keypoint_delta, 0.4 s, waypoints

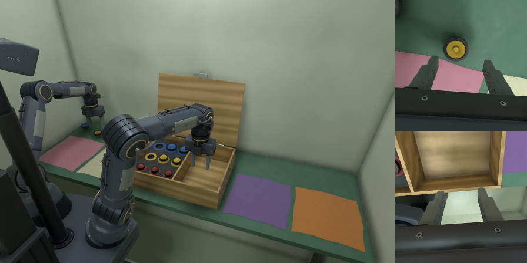R 11 653 782, 0 100 0, 94 0 -33, 48. L -572 762 1257, 0 100 0, 98 0 -18, 66. Base. Camera 846, 0 54 84, 100 0 0

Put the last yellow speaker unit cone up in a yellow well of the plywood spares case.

R500500500 L491554505499500504498499501 B500500500
